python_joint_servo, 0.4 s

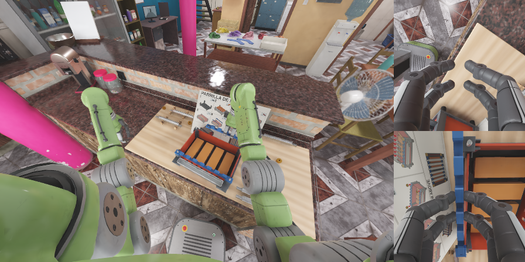R joints -13 12 74 28 119 149 -29, 571 -88 1112, 0 0 -100, -94 33 0, 5, tips 18 -10 146, 18 11 146, -18 11 145, -18 -10 146. L joints 36 -5 87 34 66 -155 -136, 444 463 1112, 0 0 -100, 97 24 0, 13, tips 19 15 146, 18 -15 146, -18 -15 147, -18 15 146. Torso joints 833. Base. Camera 110 15 1674, 62 11 -78, 17 -99 0
right.servo_j([-0.220, 0.203, 1.291, 0.484, 2.075, 2.602, -0.509])
right.gripper.move(0.005)
right.move_thumb(0.018, -0.010, 0.146)
right.move_index(0.018, 0.011, 0.146)
right.move_middle(-0.018, 0.011, 0.145)
right.move_ring(-0.018, -0.010, 0.146)
left.servo_j([0.633, -0.093, 1.526, 0.589, 1.158, -2.711, -2.373])
left.gripper.move(0.013)
left.move_thumb(0.019, 0.015, 0.146)
left.move_index(0.018, -0.015, 0.146)
left.move_middle(-0.018, -0.015, 0.147)
left.move_ring(-0.018, 0.015, 0.146)
torso.move(0.833)
base.move(0.000, 0.000, 0.000)

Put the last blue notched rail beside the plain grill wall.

right.servo_j([-0.348, 0.346, 1.118, 0.482, 2.129, 2.535, -0.316])
right.gripper.move(0.000)
right.move_thumb(0.018, 0.015, 0.131)
right.move_index(0.018, -0.025, 0.122)
right.move_middle(-0.018, -0.025, 0.123)
right.move_ring(-0.018, 0.026, 0.122)
left.servo_j([0.633, -0.094, 1.545, 0.574, 1.167, -2.721, -2.364])
left.move_index(0.018, -0.014, 0.147)
left.move_middle(-0.018, -0.014, 0.147)
torso.move(0.830)
